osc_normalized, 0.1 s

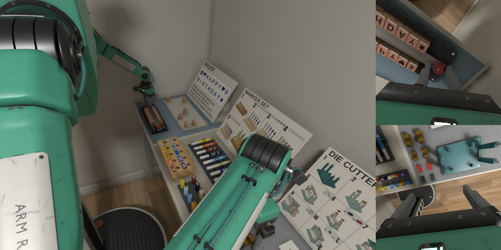R 405 -423 267, 0 0 -100, 0 -100 0, 110. L 353 591 33, -2 -1 -100, -45 89 0, 35. Base. Camera 187 -626 740, 28 76 -59, 94 -34 1

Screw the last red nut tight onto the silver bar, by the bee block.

[0.000, 0.000, 0.000, 0.000, 0.000, 0.000, -1.00, 0.010, -0.004, 0.058, 0.000, 0.000, 0.000, 0.10, 0.000, 0.000, 0.000]
